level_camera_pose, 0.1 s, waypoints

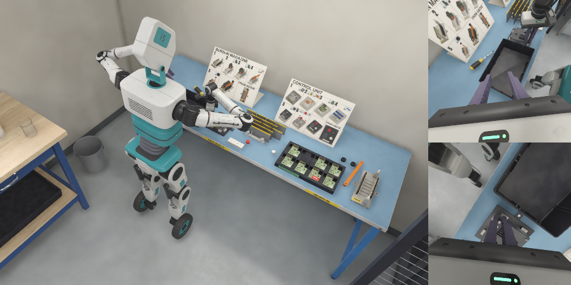R 32 1447 1505, 1 100 0, 10 0 99, 12. L -223 1254 1695, 58 82 0, 0 0 -100, 48. Base. Camera 1505, 3 74 67, 100 -4 0
R508862626501600500510500599012 L444813674558582500500500400048 B500500500

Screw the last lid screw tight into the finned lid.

R508862625501600500464500593012
